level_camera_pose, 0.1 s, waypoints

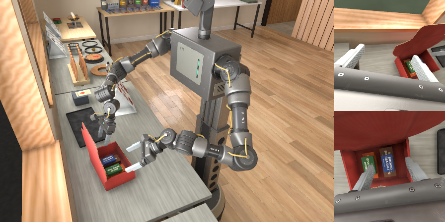R -335 934 1048, -30 93 -22, -58 0 81, 73. L -144 794 765, -85 52 -7, -9 -1 100, 110. Base. Camera 1125, 1 57 82, 100 -3 0
R416733512470593478442500581073 L464698441415552493491499600110 B500500500

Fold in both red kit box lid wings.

R408730519462586465435502576110 L453709450422561486482499598110 B501500500
